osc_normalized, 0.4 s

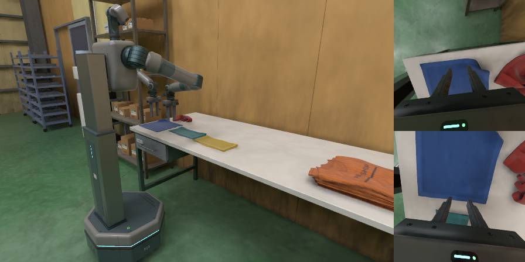R 502 46 875, -1 1 -100, 100 1 -1, 48. L 491 278 875, -1 0 -100, 100 4 -1, 46. Base. Camera -644 -1474 1356, 66 69 -30, 72 -69 -1

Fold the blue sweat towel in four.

[-0.113, 0.005, -0.175, 0.000, -0.007, -0.001, 0.25, -0.093, 0.004, -0.175, 0.002, -0.002, -0.012, 0.27, 0.000, 0.000, 0.000]
